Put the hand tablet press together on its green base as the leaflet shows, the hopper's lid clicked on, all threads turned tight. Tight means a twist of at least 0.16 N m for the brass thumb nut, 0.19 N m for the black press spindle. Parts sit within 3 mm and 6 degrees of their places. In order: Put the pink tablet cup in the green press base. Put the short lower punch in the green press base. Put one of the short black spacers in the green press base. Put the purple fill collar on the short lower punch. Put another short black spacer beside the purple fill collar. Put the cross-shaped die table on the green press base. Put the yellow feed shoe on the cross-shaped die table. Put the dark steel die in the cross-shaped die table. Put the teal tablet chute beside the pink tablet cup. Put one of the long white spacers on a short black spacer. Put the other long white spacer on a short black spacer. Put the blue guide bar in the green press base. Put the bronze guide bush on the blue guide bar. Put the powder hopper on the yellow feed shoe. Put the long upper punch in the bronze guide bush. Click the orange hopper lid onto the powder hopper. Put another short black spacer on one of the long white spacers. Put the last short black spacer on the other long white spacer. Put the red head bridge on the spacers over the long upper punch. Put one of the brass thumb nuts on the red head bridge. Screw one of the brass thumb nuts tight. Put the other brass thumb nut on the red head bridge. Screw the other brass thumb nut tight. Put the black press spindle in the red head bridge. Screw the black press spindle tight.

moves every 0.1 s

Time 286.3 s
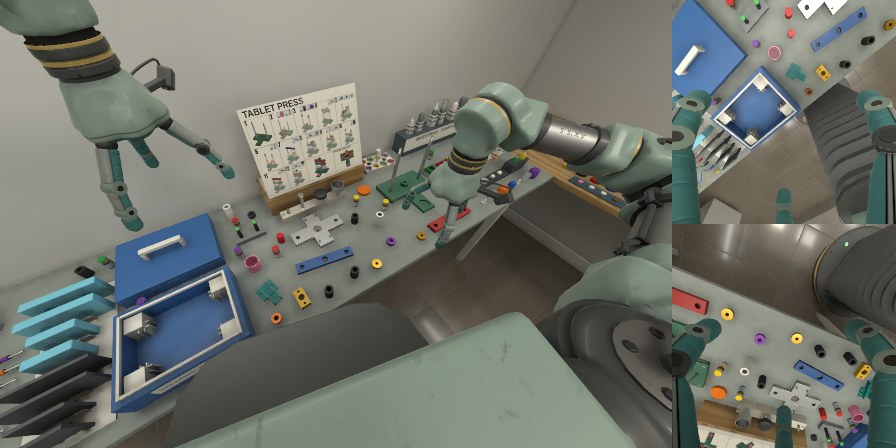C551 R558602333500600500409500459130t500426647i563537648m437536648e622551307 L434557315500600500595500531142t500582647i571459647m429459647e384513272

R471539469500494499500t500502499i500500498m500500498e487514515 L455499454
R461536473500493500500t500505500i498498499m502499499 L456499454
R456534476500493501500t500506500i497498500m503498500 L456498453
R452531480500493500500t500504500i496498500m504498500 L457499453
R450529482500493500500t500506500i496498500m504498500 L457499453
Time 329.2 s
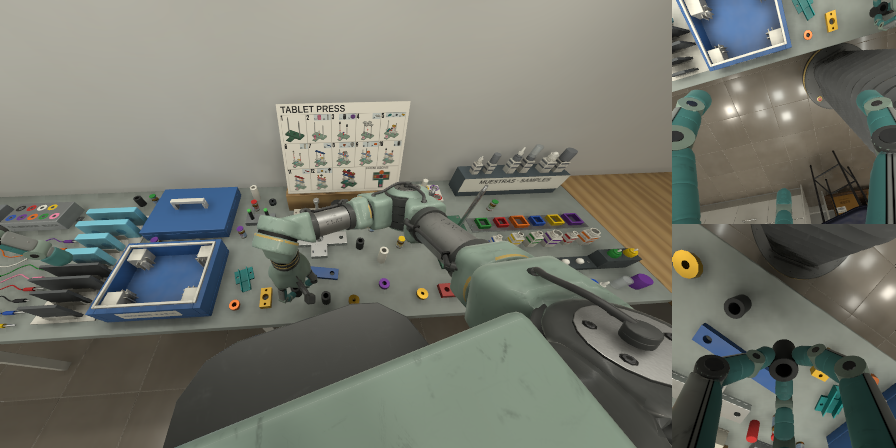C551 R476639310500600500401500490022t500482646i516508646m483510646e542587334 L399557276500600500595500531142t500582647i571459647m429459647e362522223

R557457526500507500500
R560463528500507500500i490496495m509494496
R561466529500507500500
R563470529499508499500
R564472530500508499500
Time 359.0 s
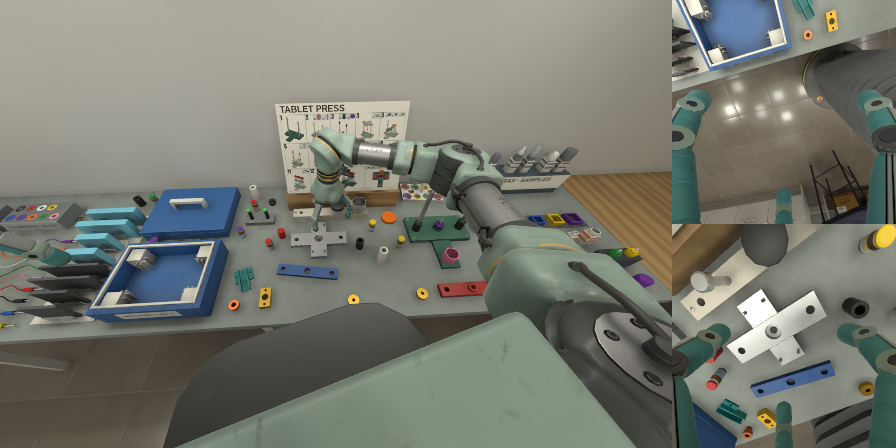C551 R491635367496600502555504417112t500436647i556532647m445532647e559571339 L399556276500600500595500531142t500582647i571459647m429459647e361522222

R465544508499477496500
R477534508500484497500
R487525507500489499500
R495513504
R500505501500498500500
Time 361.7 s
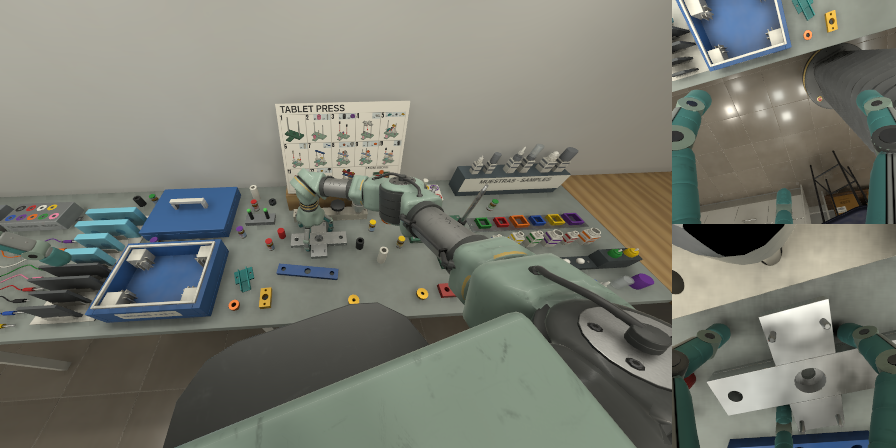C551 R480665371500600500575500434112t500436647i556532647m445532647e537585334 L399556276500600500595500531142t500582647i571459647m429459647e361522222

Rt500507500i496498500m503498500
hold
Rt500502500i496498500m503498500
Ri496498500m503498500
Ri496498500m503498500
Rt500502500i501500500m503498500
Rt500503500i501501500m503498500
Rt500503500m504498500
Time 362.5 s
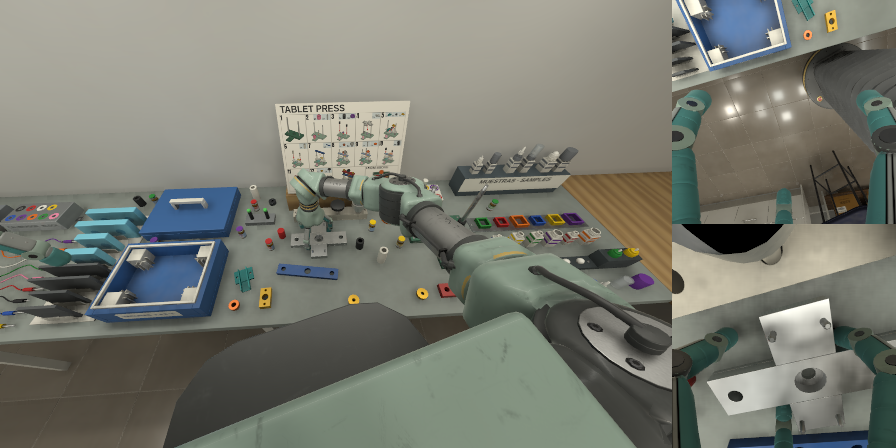C551 R480665371500600500575500434099t500444647i551530647m451528647e537585334 L399556276500600500595500531142t500582647i571459647m429459647e361522222

Rt500503500m499501500
hold
Rt500502500
hold
Rt500497500
Rt500502500i494496500m506496500
Rt500500499i498498500m502499500
Rt500502500i501500500m499500500
Rt500501500i501501500
hold
R501499499t500502500m499501500
Rt500503500
Rt500504500
Rt500504500
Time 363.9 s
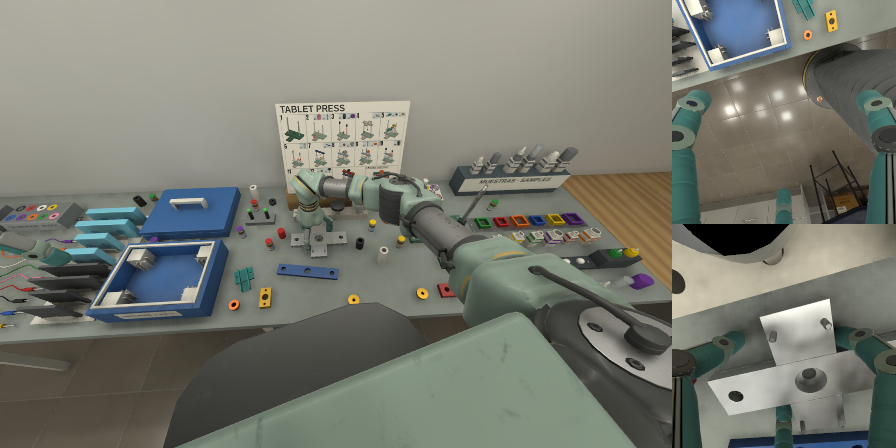C551 R480665371500600500575500434095t500451647i551530647m450529647e537585334 L399556276500600500595500531142t500582647i571459647m429459647e361522222

Rt500504500
Rt500504500
Rt500504500
Rt500504500
Rt500505500
Rt500505500
Rt500505500
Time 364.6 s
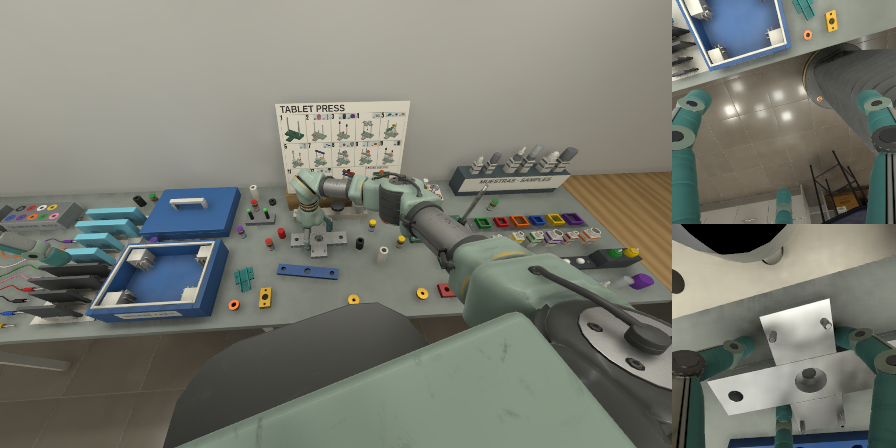C551 R480665371500600500575500434089t500461647i551530647m450529647e537585334 L399556276500600500595500531142t500582647i571459647m429459647e361522222

Rt500505500
Rt500505500
Rt500505500
Rt500505500
Rt500505500
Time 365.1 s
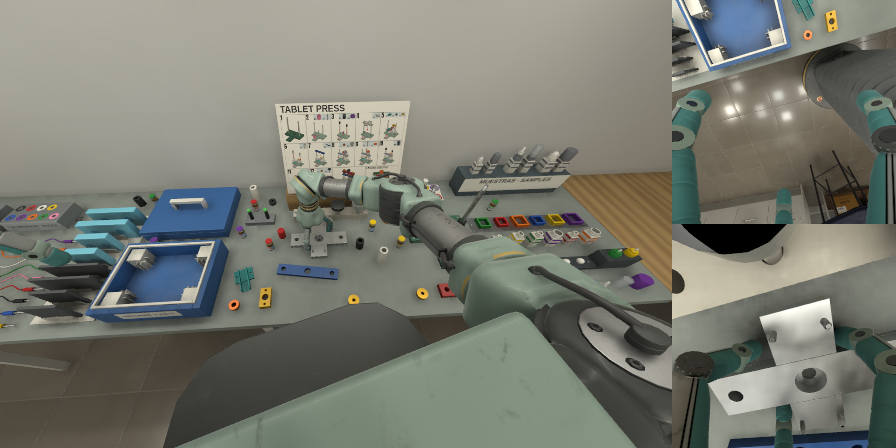C551 R480665371500600500575500434084t500468647i551530647m450529647e537585334 L399556276500600500595500531142t500582647i571459647m429459647e361522222

Rt500505500
Rt500505500
Rt500505500
Rt500505500
Rt500505500
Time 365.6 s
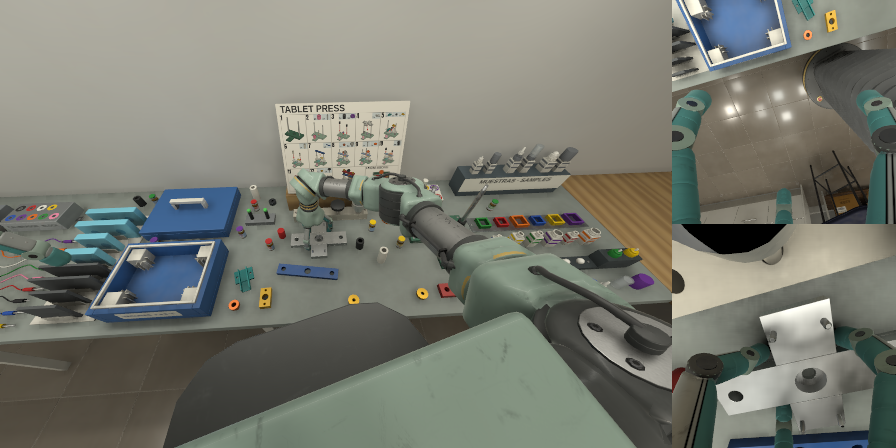C551 R480665371500600500575500434078t500476647i551530647m450529647e537585334 L399556276500600500595500531142t500582647i571459647m429459647e361522222

Rt500505500
Rt500505500
Rt500505500
Rt500505500
Rt500504498i495497500m505497500
Rt500509495i485491500m515492499
Rt500515491i476486497m523487497
Rt500515492i475485497m523487497
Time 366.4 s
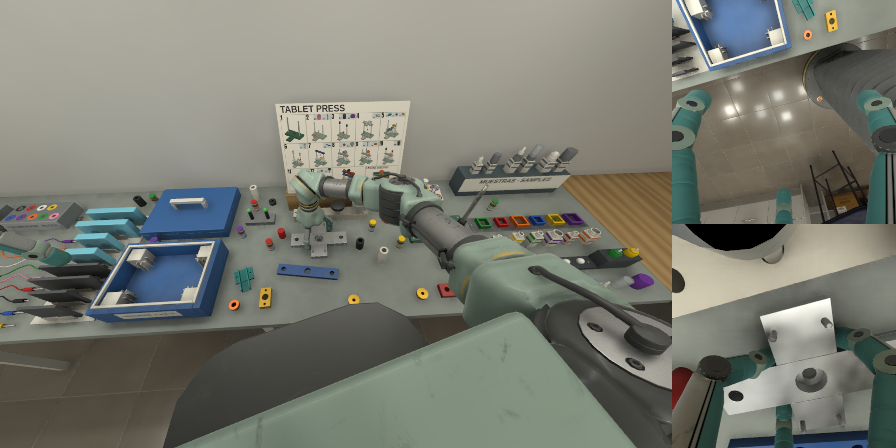C551 R480665371500600500575500434069t500484646i550529647m453527647e537585334 L399556276500600500595500531142t500582647i571459647m429459647e361522222

hold
Rm521488497
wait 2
R502488499
R502476499
R503458500
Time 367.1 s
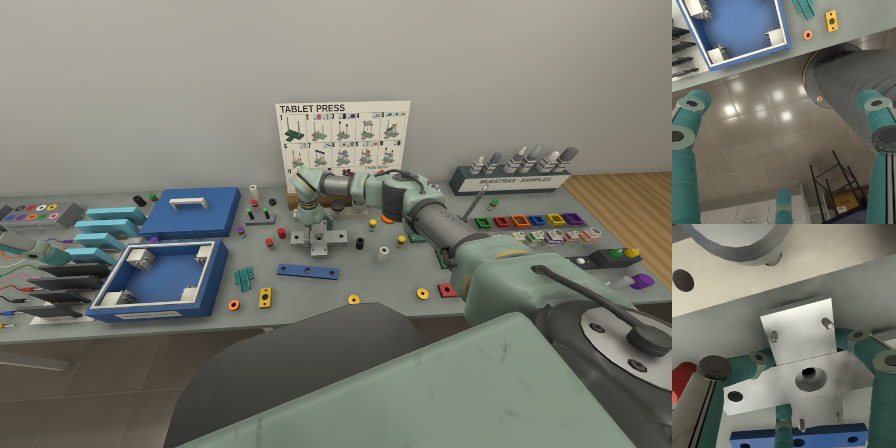C551 R480661371500600500575500434068t500484645i549529647m453527647e538584334 L399556276500600500595500531142t500582647i571459647m429459647e361522222

R506445500
R514432501
R523426502
R533425504i477484497
R541430505e535461507
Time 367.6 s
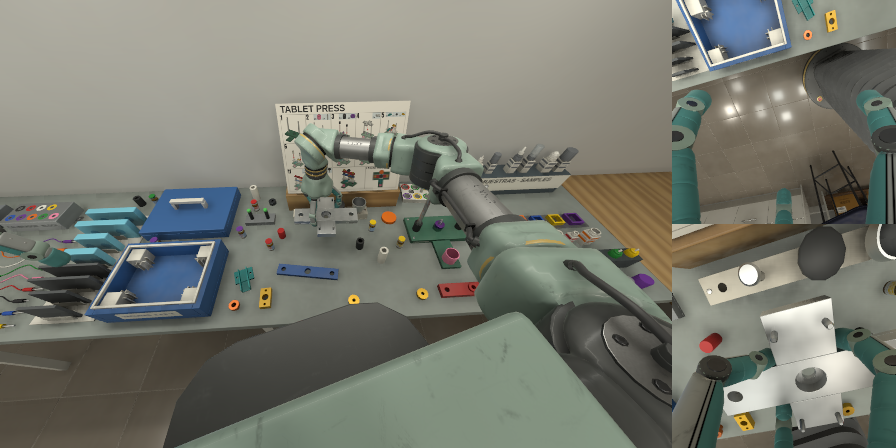C551 R489630372499600501575501434068t500484645i549529647m453527647e551566340 L399556276500600500595500531142t500582647i571459647m429459647e361522222

R549437507e541466502
R555443508e542468499
R561450509t500513494e546466495
R566455509e547471491
R570463510e546475488
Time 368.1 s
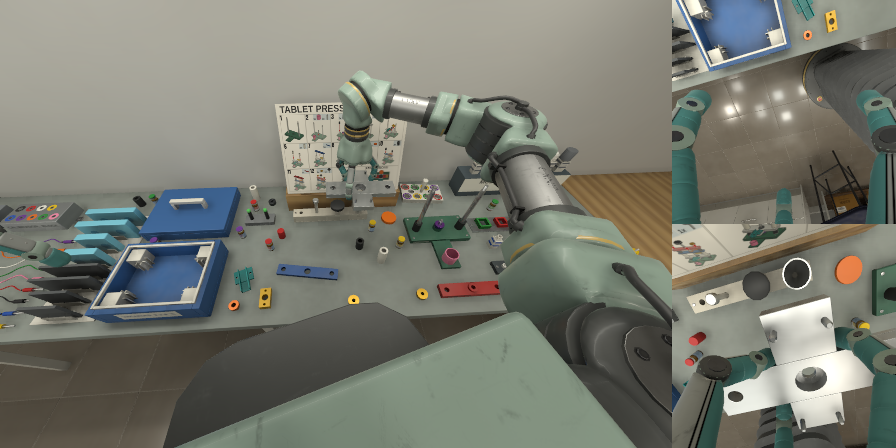C551 R516607377499600501575501434069t500484645i550528647m454527647e574551339 L399556276500600500595500531142t500582647i571459647m429459647e361522222

R572469510
R574475510
R575480511
R576486511
R576491511
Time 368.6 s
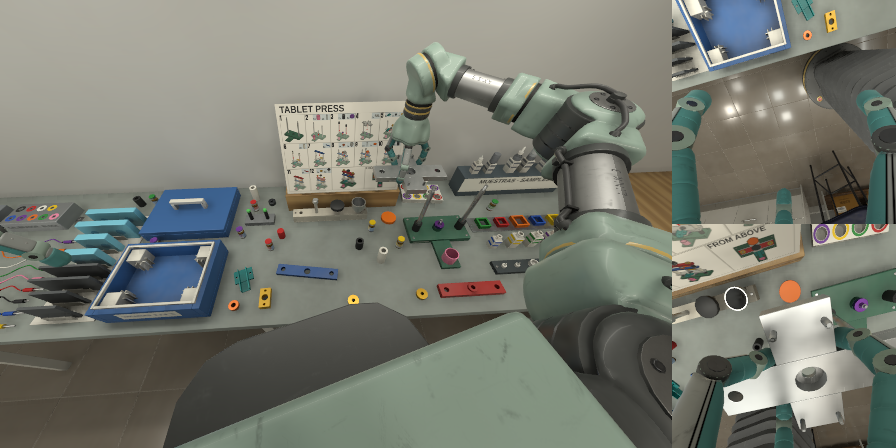C551 R551599382499600501575501434069t500484645i550528647m454527647e596544330 L399556276500600500595500531142t500582647i571459647m429459647e361522222

R577496511
R575500511
R569505509i477485497m520487497
R559508508
R543510505
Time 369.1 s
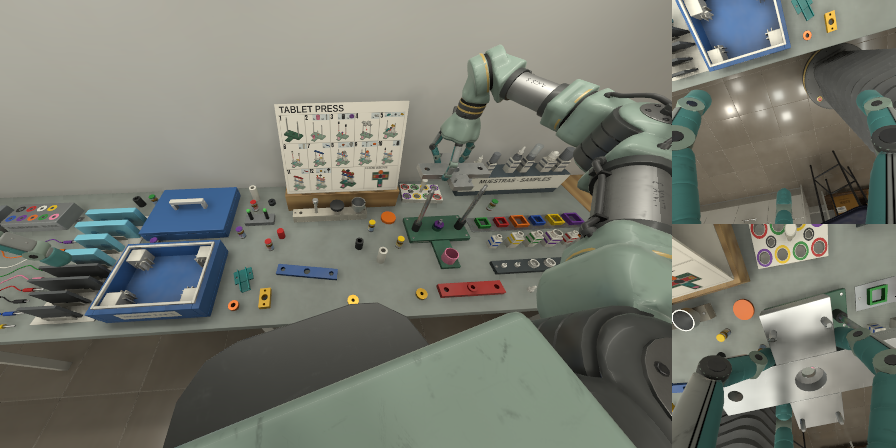C551 R583602388499600500575501434069t500484646i550528647m454527647e608544321 L398556276500600500595500531142t500582647i571459647m429459647e360522222

R528510503
R513505500
R504500499
hold
hold
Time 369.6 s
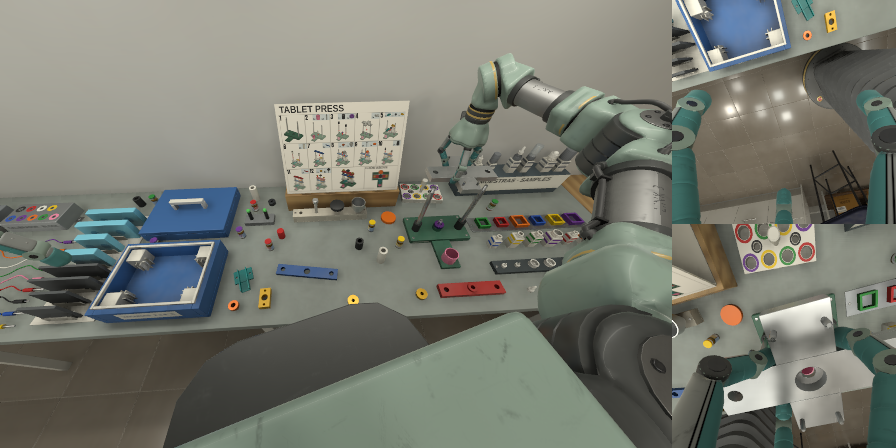C551 R588605389499600500575501434069t500484646i550528647m454527647e609546320 L398556276500600500595500531142t500582647i571459647m429459647e360522222

hold
R499496498499500499500t501512494m519487497
hold
R499498494
R499500487499500498500
R499503481498500498500
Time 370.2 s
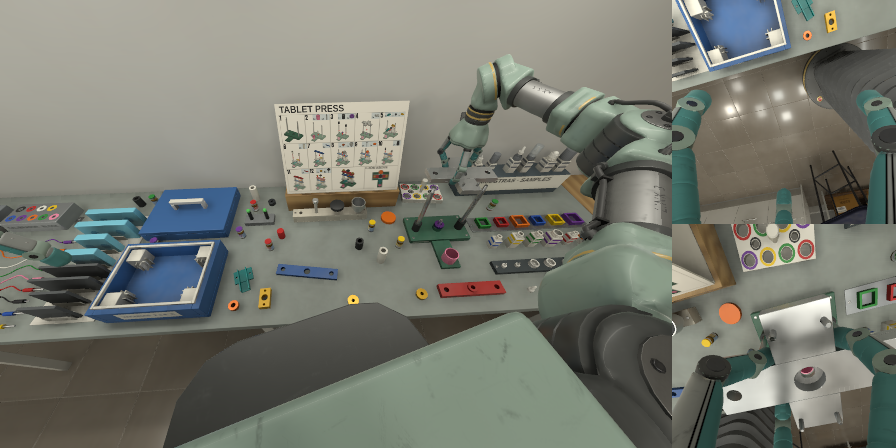C551 R588605387500600500575500434069t500483646i549528647m453525647e610546319 L398556276500600500595500531142t500582647i571459647m429459647e360522222

R499503480498500498500
R500505484498500498500
R500506490
R500507496
R499508498t501513494i479485497m520489497
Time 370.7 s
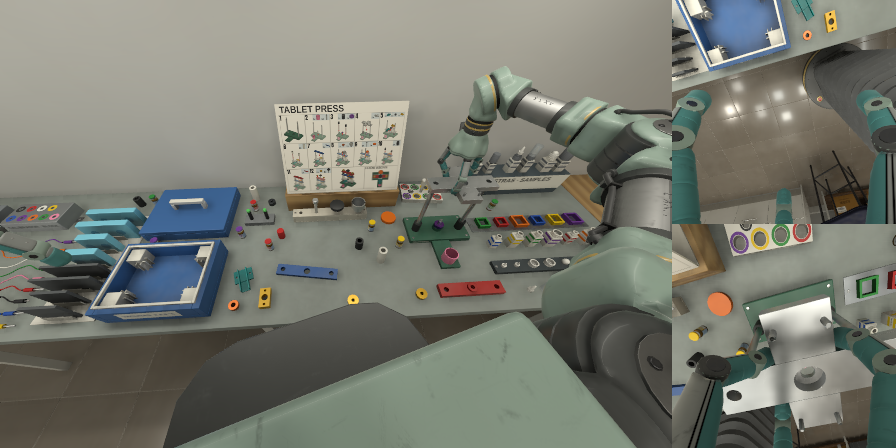C551 R588610382502600498575497434069t500483646i549528647m453525647e613547317 L398556276500600500595500531142t500582647i571459647m429459647e360522222

R499505499
R499501498
hold
R499496498
hold
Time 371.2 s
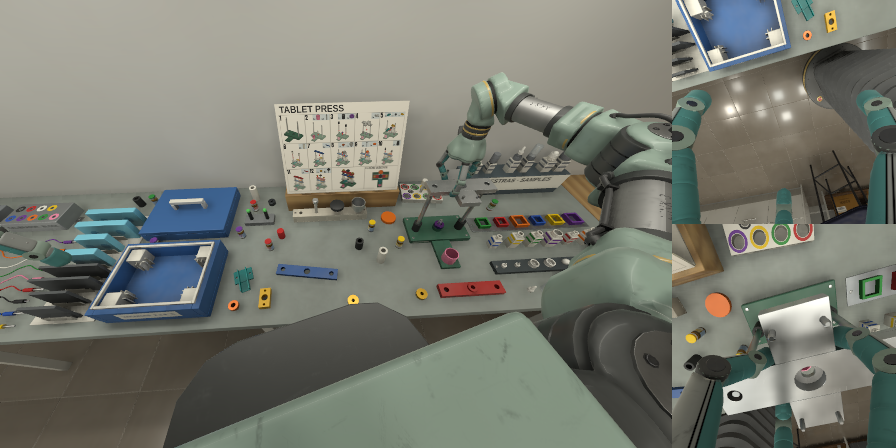C551 R588612382502600498575497434069t500483646i550527647m454526647e613548317 L398556276500600500595500531142t500582647i571459647m429459647e360522222

hold
hold
Rt501513495m519487497
R498496497
R497496497
hold
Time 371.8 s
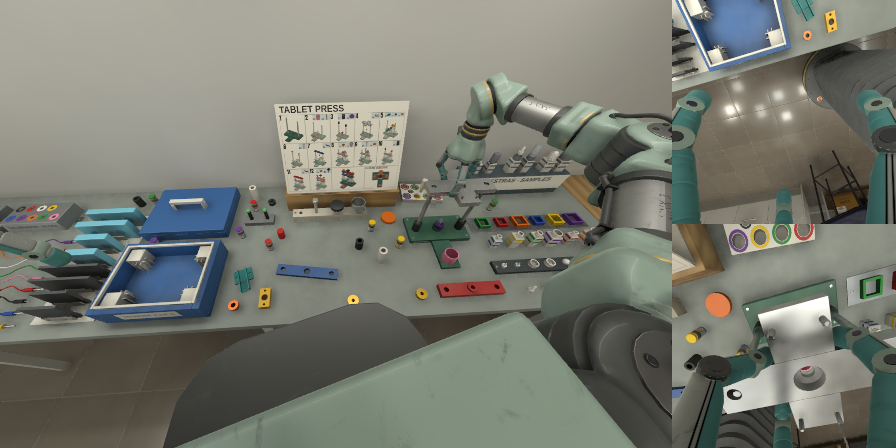C551 R588612381502600497575497434069t500482647i550527647m454525647e613548317 L398556276500600500595500531142t500582647i571459647m429459647e360522222

Rt501514494m518488497
hold
Rt501514494
Rt501514494
R500501498t501514494
R500508498500500500500t501514494
R500517498t501514494
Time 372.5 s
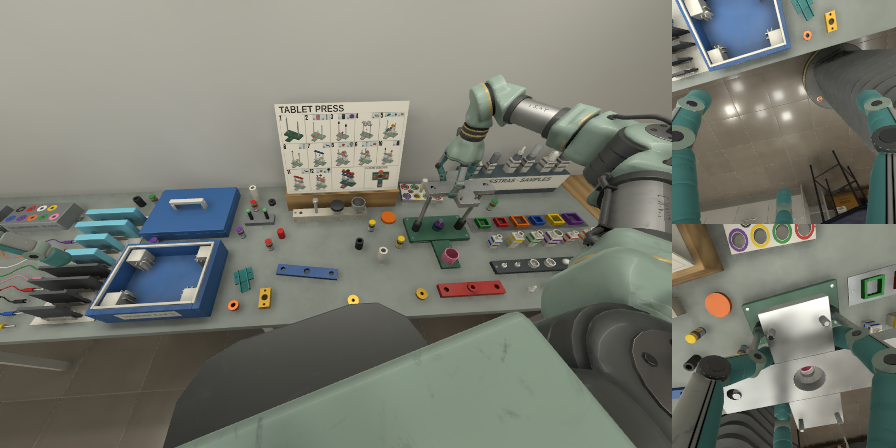C551 R588614381502600498575497434069t500483646i550527647m453525647e613549317 L398556276500600500595500531142t500582647i571459647m429459647e360522222

R500524498t501513494
R499537498t501512494
R499544499
R499549499t501513494i478485497
R499550499
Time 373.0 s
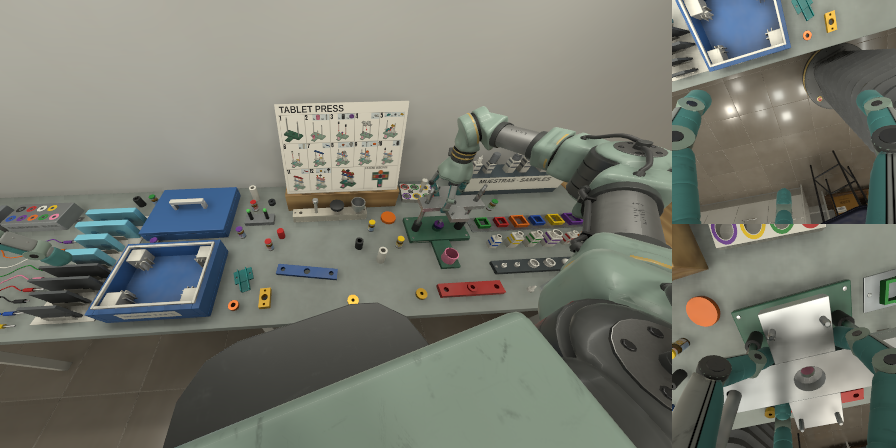C551 R588632381502600497575497434069t500483646i550527647m453525647e611557318 L398556276500600500595500531142t500582647i571459647m429459647e360522222

R499544499
R499536499
R499525499
R499516498
R499507498
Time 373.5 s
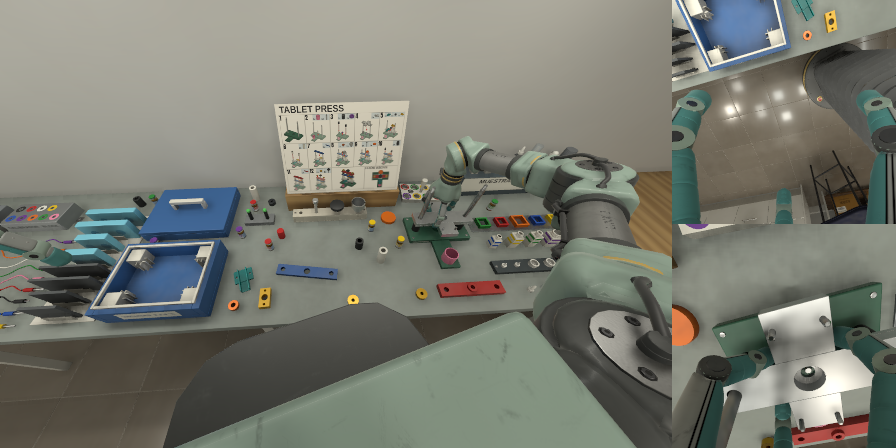C551 R588649381502600497575497434069t500483646i550527647m454525647e608566320 L398556276500600500595500531142t500582647i571459647m429459647e360522222

R499501499t501512494
Rt501512494
Rt501513494
hold
R499498499t501511495i482487497m515490498
Rt500505498i492494500m506496500
Rt500499500i501500500m499500500
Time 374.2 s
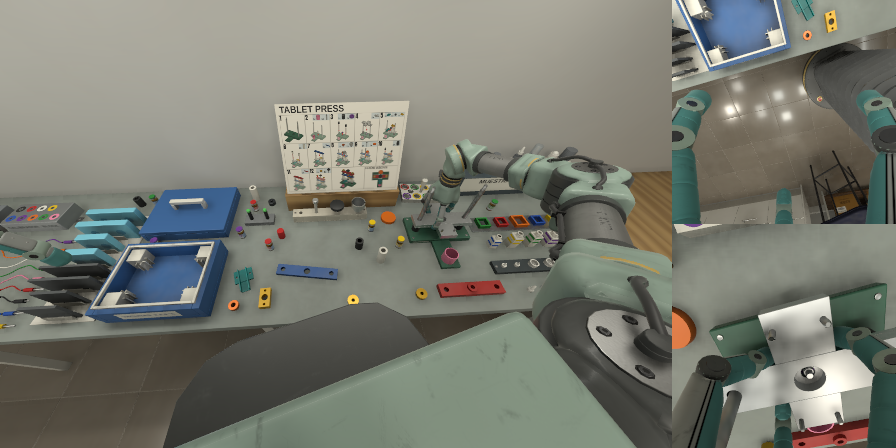C551 R588650382502600498575497434069t500483646i550527647m453526647e608566320 L398556276500600500595500531142t500582647i571459647m429459647e360522222

R499498498500500500500t500498500i501501500m498501500
Rt500497500i502501500m498501500
Rt500496500i503501500m497501500
Rt500482500i509505500m492505500
Rt500469501i516510500m485509500
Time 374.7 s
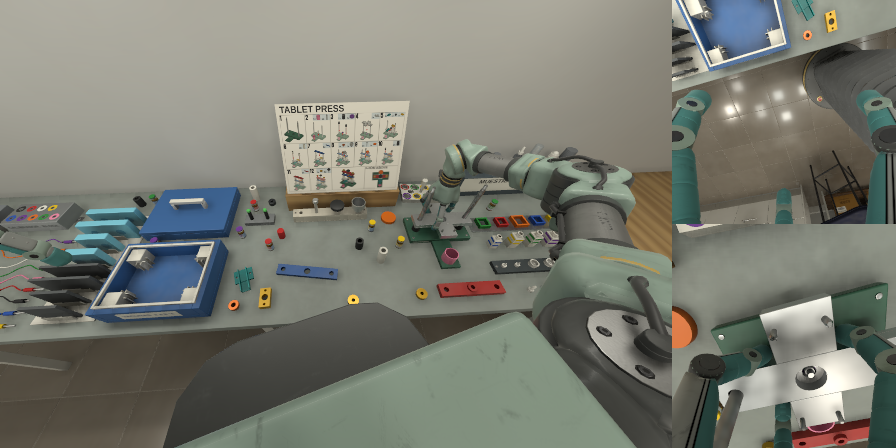C551 R588650381502600498575497434082t500475646i555530647m449528647e608566320 L398556276500600500595500531142t500582647i571459647m429459647e361522222

Rt500469501i512508500m489508500
Rt500479499i504503499m495504499
R500498499t500490499i496498500m502499499
R500491499i494497500m504498500
R500481499i494497500m505497500
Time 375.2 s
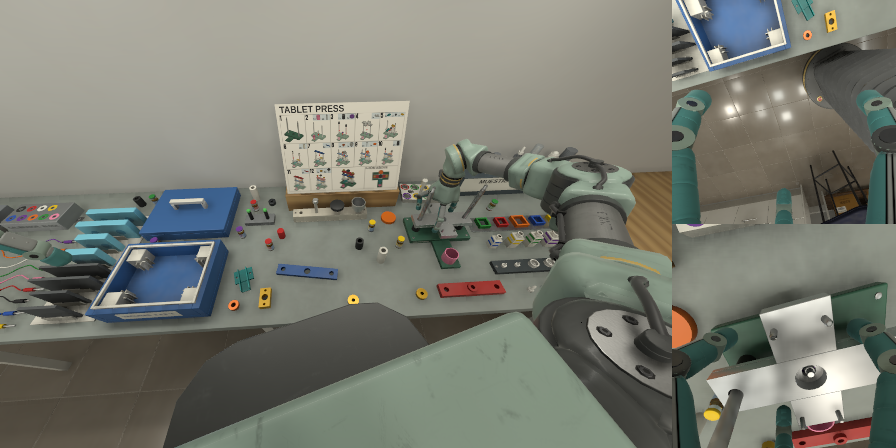C551 R588650381502600498575497434116t500443647i563536647m441534647e608566320 L398556276500600500595500531142t500582647i571459647m429459647e361522222

R499466498501499500500i494497500m506497500
R498453498501498500500t500496500i499500500m502499500
R492441495500496500500t500498500i493496500m504498500
R485434491500494500500i490494500m504498500
R474434486500493500500t500501500
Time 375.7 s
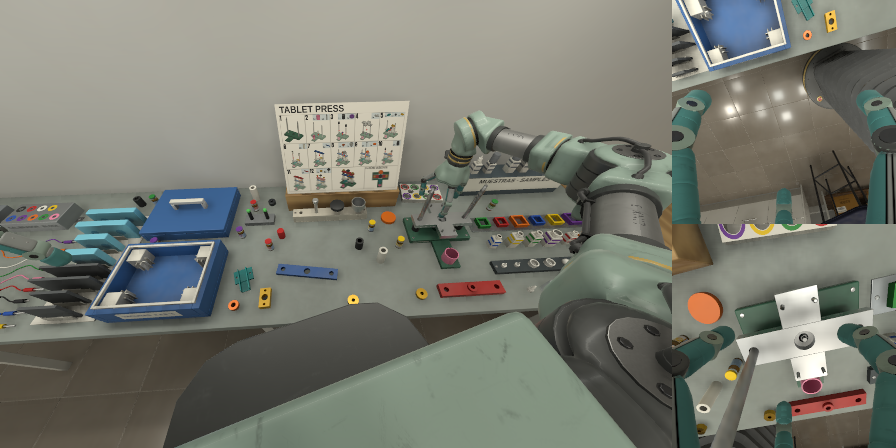C551 R585628380502600499578498437106t500440647i553531647m447531647e613556317 L398556276500600500595500531142t500582647i571459647m429459647e360522222

R465437481500492500500t500502500i496498500m504498500
R455446476499491500500i497498500m504497500
R447455472499491501500t500502500i496498500m504497500
R441468469499490501500t500503500m504497500
R437477467499490501500t500504500i496498500m505498500
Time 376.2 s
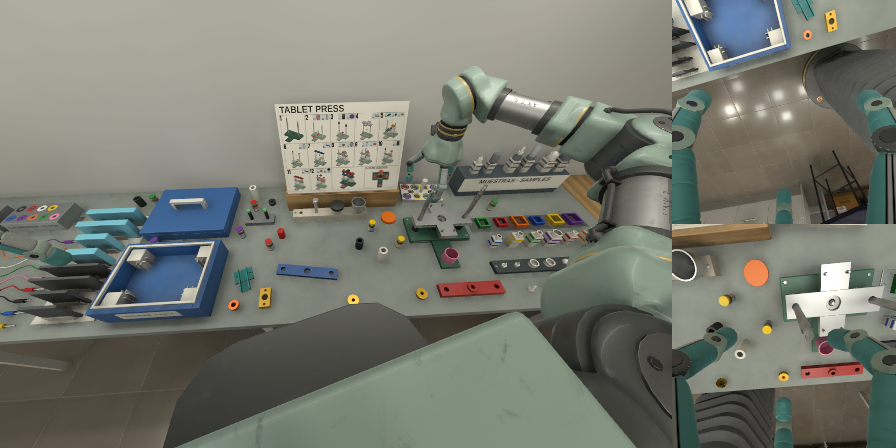C551 R564604370501600499586498449095t500443647i546527647m452527647e612546319 L398556276500600500595500531142t500582647i571459647m429459647e361522223

R435488466499490500500t500504500
R434495466500490500500t500503500i497498500m504498500
R434503465500489501500t500503500
R434509465500489501500t500504500i497498500m503498500
R435514466500489501500t500505500i498499500
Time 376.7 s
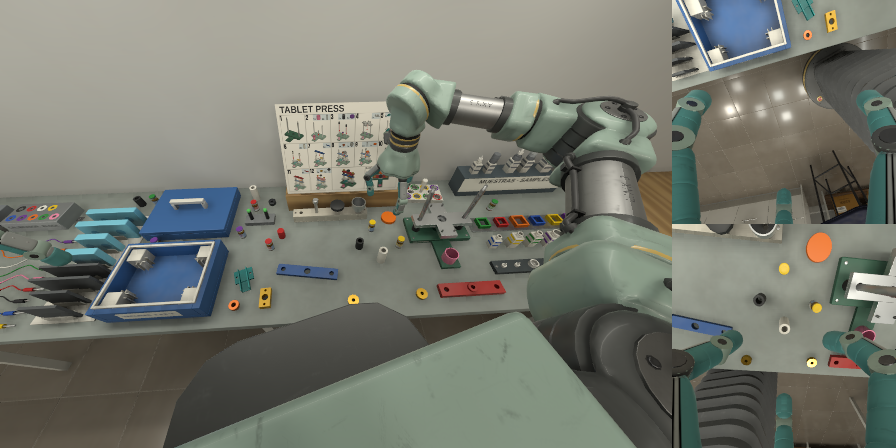C551 R533603354502600499594498465084t500448647i543525647m457525647e598546329 L398557276500600500595500531142t500582647i571459647m429459647e361522223

R436517466500489501500i495497500m505497500
R437520467500489501500t500501500i499499500m501499500
R438523467500489501500t500503500i496498500m504497500
R439526468500489501500t500509499i490494498m510494498
R440528468500489501500t500505500i498499500m502499500
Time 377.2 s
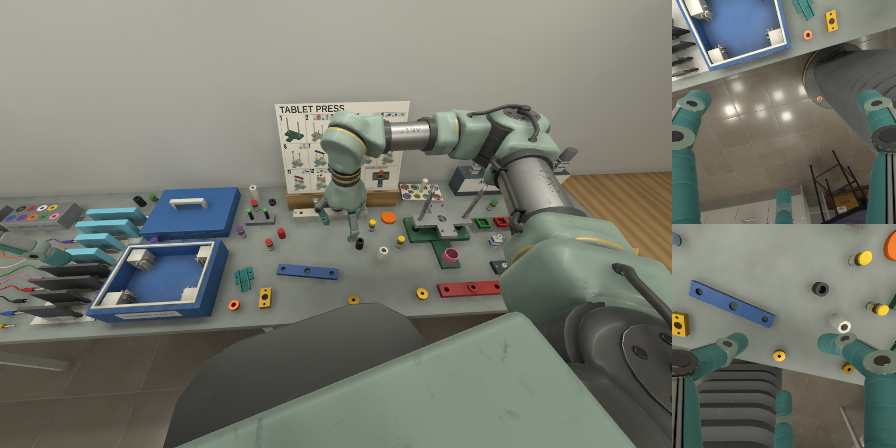C551 R503613339501600500598499482071t500455646i537521646m463521646e573553339 L399557276500600500595500531142t500582647i571459647m429459647e361522222

R441531469500490501500t500504500i495497500m504498500
R442533469500490501500t500500501i502501501m498501501
R443534469500490501500
R444535470500491501500t500501500i501501500m499500500
R445537470500491501500t500502500
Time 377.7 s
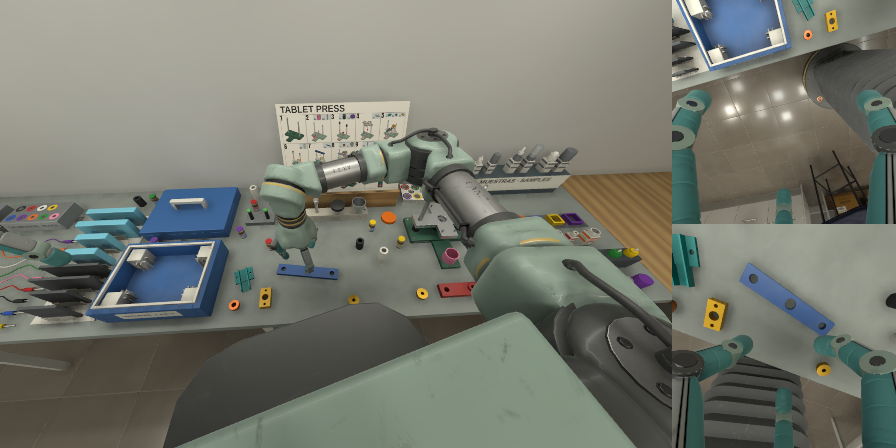C551 R475629325501600500600499499067t500458647i535520647m465520647e543565341 L399557276500600500595500531142t500582647i571459647m429459647e361522222

R446539471500492501500i499500500m501500500
R452538474501493501500
R459535478501494501500
R470528483
R480522488500497501500
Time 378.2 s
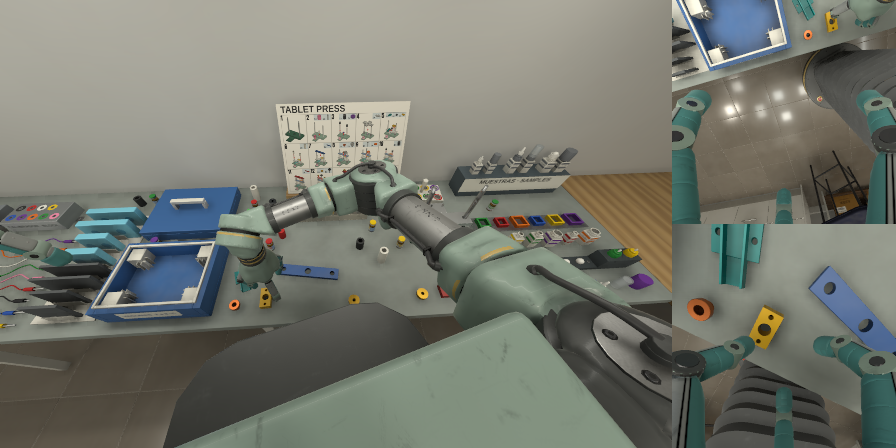C551 R454647313501600500600499510064t500460647i535520647m465520647e520576333 L399557276500600500595500531142t500582647i571459647m429459647e362522223

R490512494
hold
hold
hold
hold
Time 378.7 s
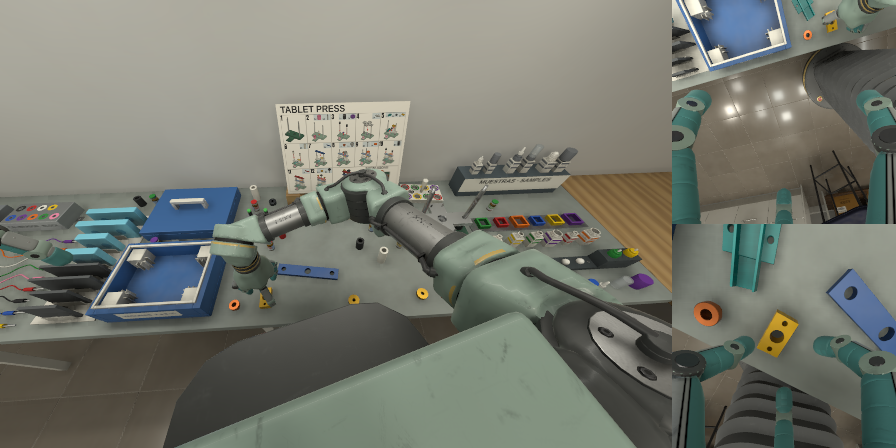C551 R450650312500600500599500511064t500460647i535520647m465520647e517579331 L399557276500600500595500531142t500582647i571459647m429459647e361522223

R501499499
hold
R502499499
R503500500
hold
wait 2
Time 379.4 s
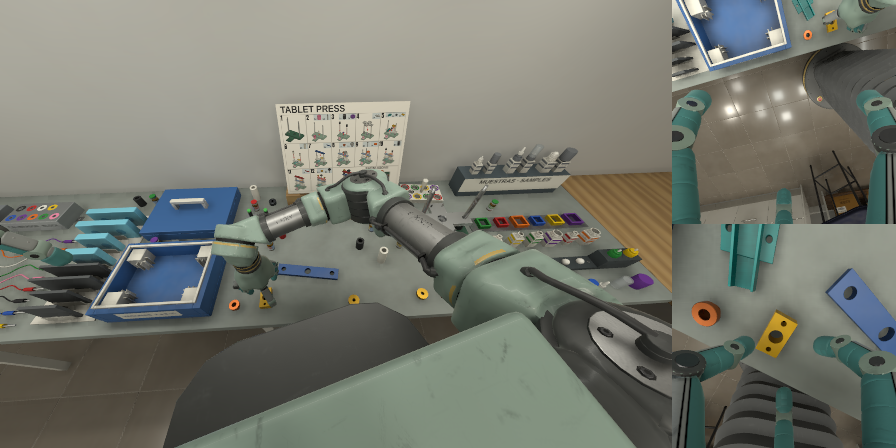C551 R451651312500600500599500511064t500460647i535520647m465520647e518579331 L399557276500600500595500531142t500582647i571459647m429459647e361522223

R501507499e500508497
R500516499e499515494
R499526499
R498530500
R497528500
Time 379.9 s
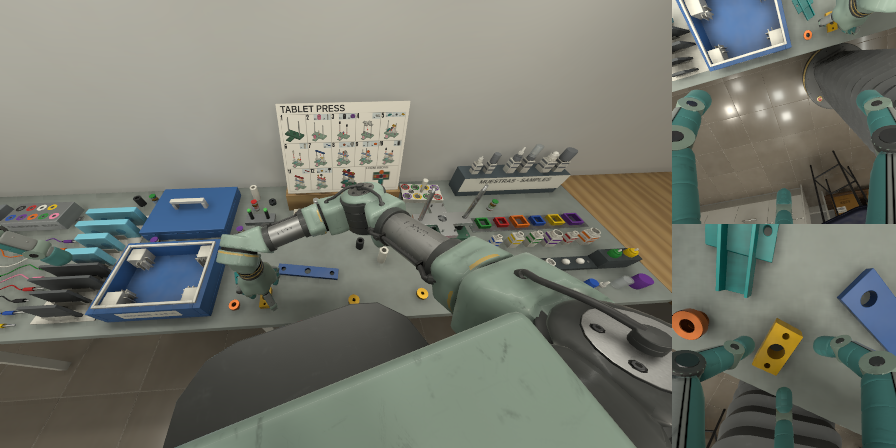C551 R450661312500600500599500511064t500460647i535520647m465520647e517585328 L399556276500600500595500531142t500582647i571459647m429459647e362522223

R496521499
R497511499
hold
hold
Rt500505500i497497500m503498500
Ri496497500m504497500
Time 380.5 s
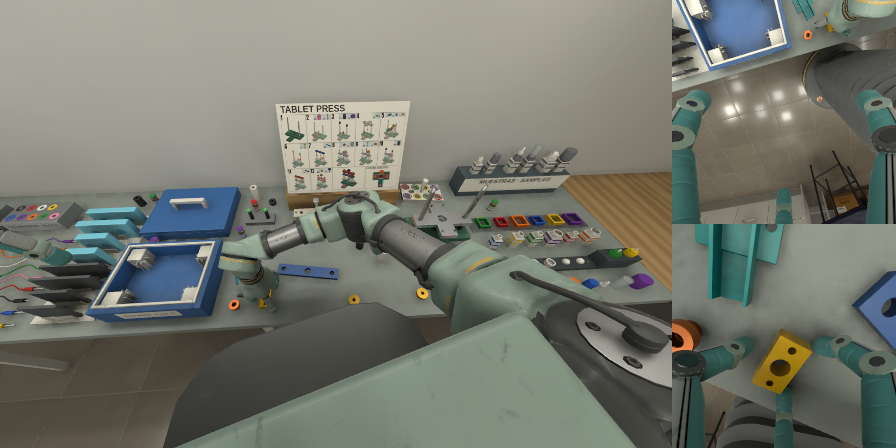C551 R449665312500600500599500511063t500461647i534520647m466520647e515588326 L399556276500600500595500531142t500582647i571459647m429459647e362522223

Rt500506500i496497500m504497500
Rt500506500i496497500m504498500
Rt500506500i496497500m504498500
Rt500506500i495498500m504498500
Rt500506500i495498500m504498500
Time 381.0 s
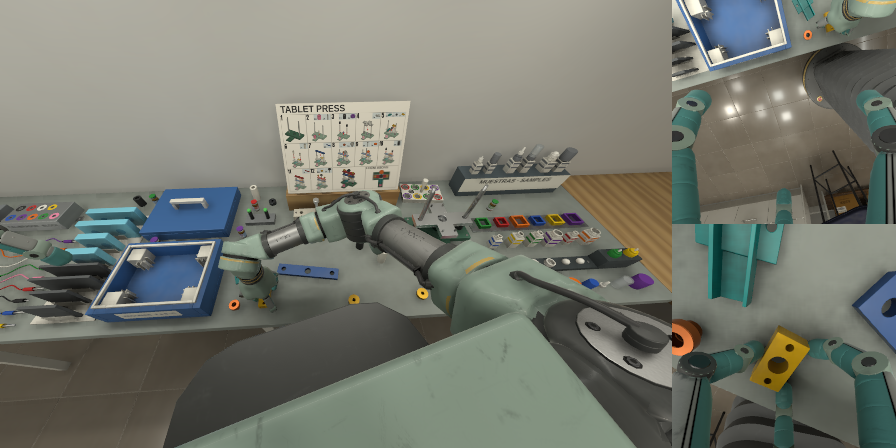C551 R449665312500600500599500511048t500470647i528516647m472517647e516588326 L399556276500600500595500531142t500582647i571459647m429459647e362522223

Rt500501500i495497500m500499500
Rt500503499i498498499m503498499
Rt500507497i494495497m507495497
Rt500511496i491494496m512493496
Ri491494496m510493496
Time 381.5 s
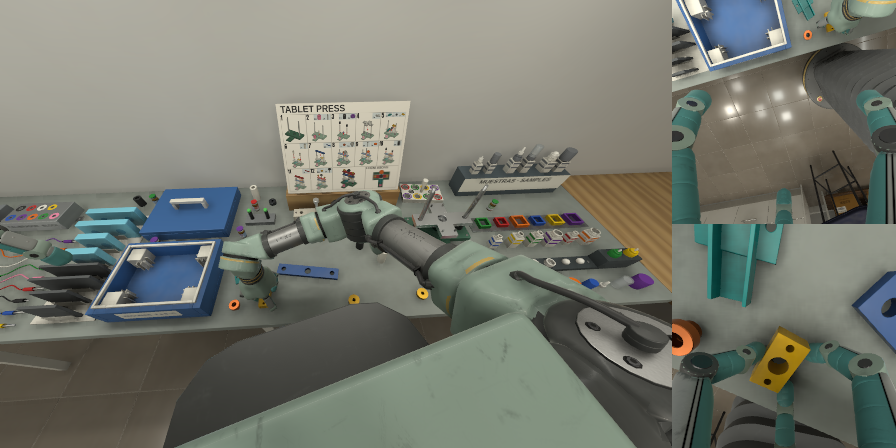C551 R449665312500600500599500511040t500472647i523516646m477515645e516588326 L399556276500600500595500531142t500582647i571459647m429459647e362522223

Rt500511496i492493497m507493497
Rt500510497i495493498m504493498
Ri496492498
hold
Rm503492498
hold
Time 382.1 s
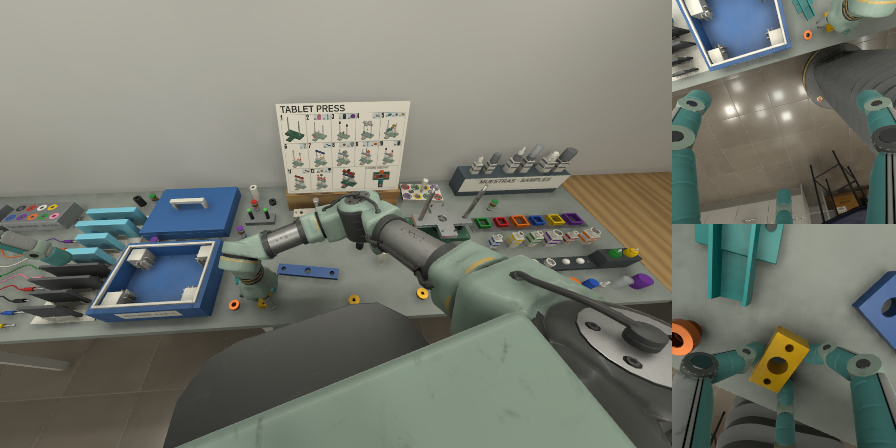C551 R449665312500600500599500511039t500471647i522515645m478515645e516588326 L399556276500600500595500531142t500582647i571459647m429459647e362522223

R501497499
R501489499i493494497m507495497
R502479500500501500500
R509467504500505500500
R517459508500510500500m505494498
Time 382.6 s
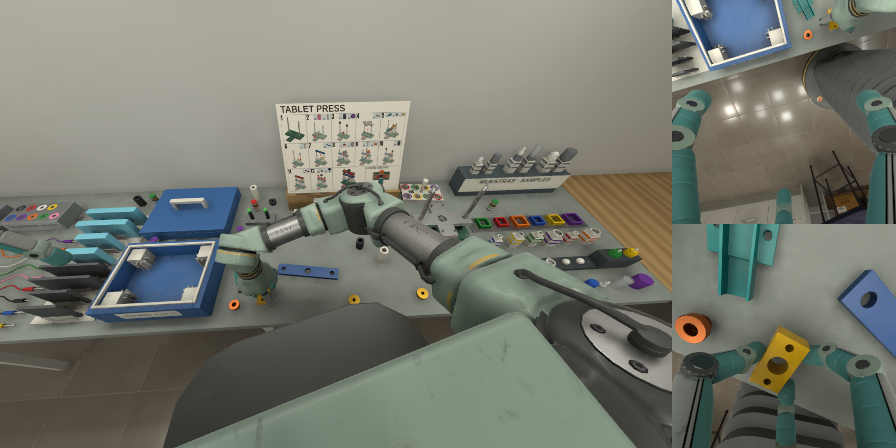C551 R450657313500600500600500507037t500472647i521515645m479515645e517585328 L399556276500600500595500531142t500582647i571459647m429459647e362522223

R531454516500516500500
R543453521500521500500
R552454526500525500500e553479521
R555456528500528500500
R556458529500530500500i496493497m504493498
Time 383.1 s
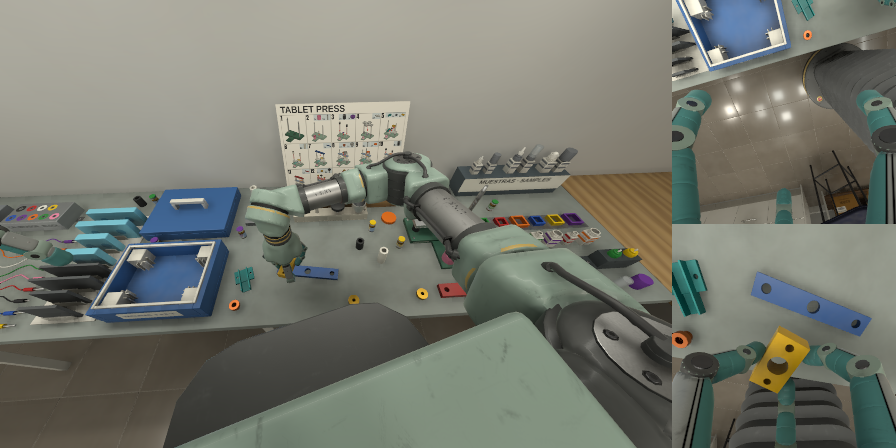C551 R471636324499600500595501470037t500472647i521515645m479515645e537574338 L399557276500600500595500531142t500582647i571459647m429459647e361522223

R557459529500531500500
R558461529500532499500
R559463530500533499500i495494498m505494498
R560465531500533499500
R561466531500533500500
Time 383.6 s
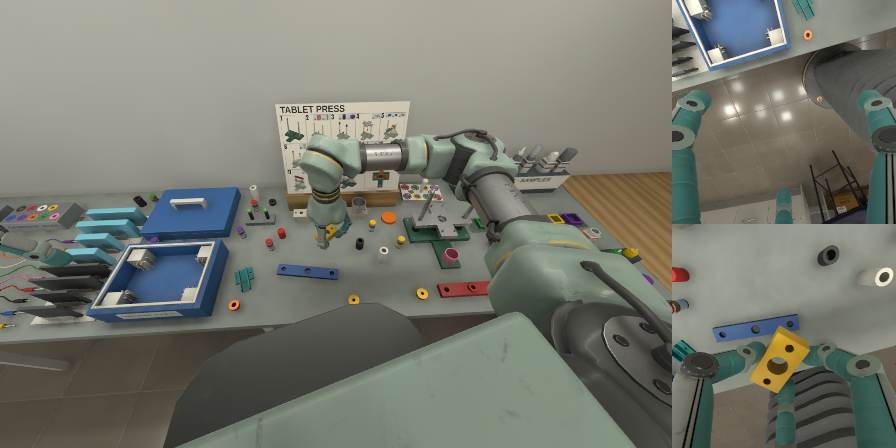C551 R498619339500600501567501426037t500472647i521515645m479515645e566564340 L399557276500600500595500531142t500582647i571459647m429459647e361522222

R561468531500532500500e557487488
R562470532500531500500e553487485
R562472532499529499500
R563473532500528499500
R563476533500525499500
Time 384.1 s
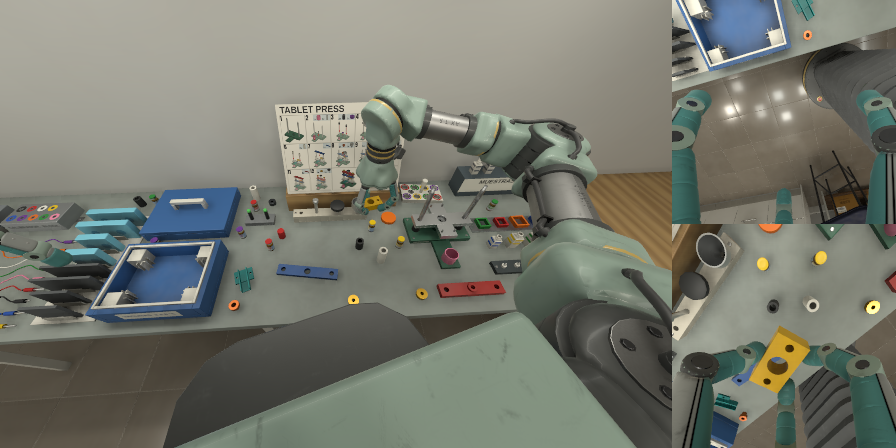C551 R527606354500600500524500403037t500472647i521515645m479515645e591557332 L398557276500600500595500531142t500582647i571459647m429459647e361522222

R564479533500522500500
R565482533500515500500
R566486533
R566491534
R566496534501501499500
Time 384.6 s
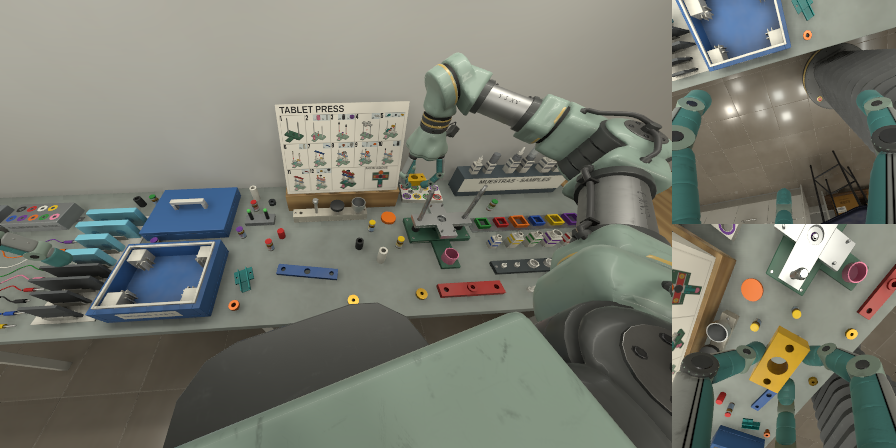C551 R557600370500600500506500400037t500472647i521515645m479515645e607550323 L398557276500600500595500531142t500582647i571459647m429459647e361522222

R565505534
R564514533
R559527530500500500500
R554539527
R543552522
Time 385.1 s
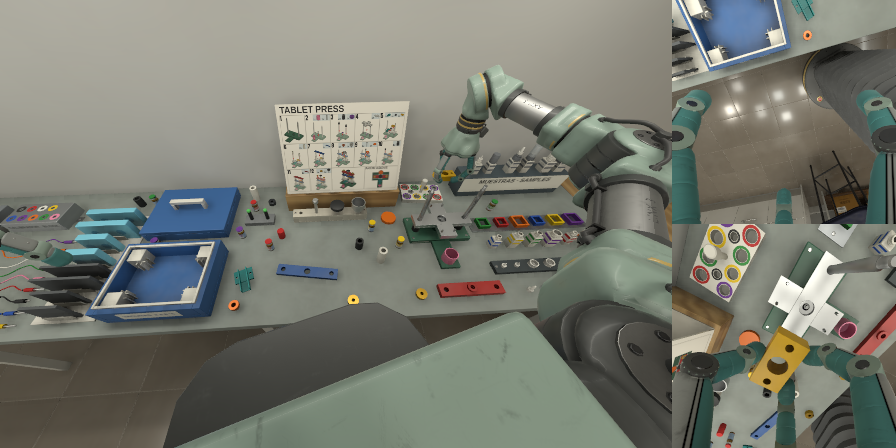C551 R586611385499600499505499400037t500472647i521515645m479515645e611552319 L398557276500600500595500531142t500582647i571459647m429459647e360522222

R532560517
R520561510
R511556505
R504543501
R501530499
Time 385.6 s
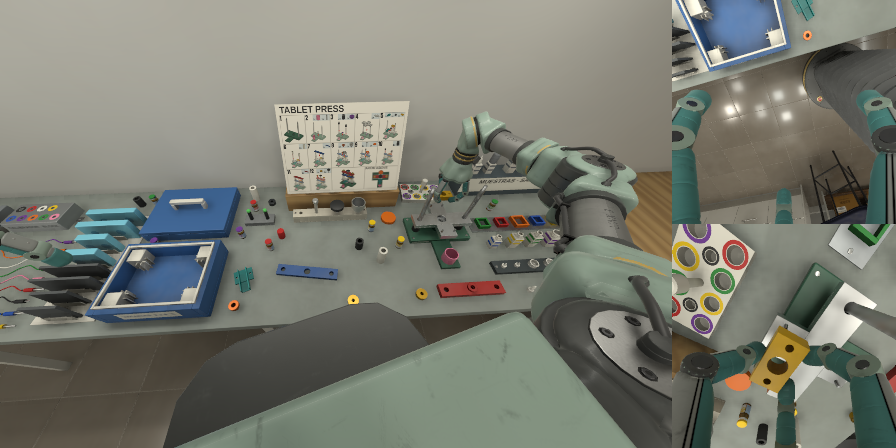C551 R594637389500600499506499400037t500472647i521515645m479515645e607564321 L398557276500600500595500531142t500582647i571459647m429459647e360522222

R499515499
hold
hold
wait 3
R499498498
hold
